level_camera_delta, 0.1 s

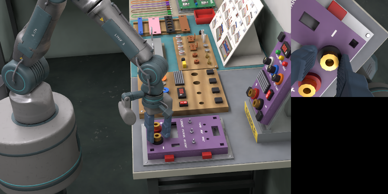R -46 969 1259, -8 100 -2, -92 -8 -39, 37. Base. Camera 1827, -4 54 84, 100 7 0

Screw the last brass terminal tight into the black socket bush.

R503499497499472501500 B500500500
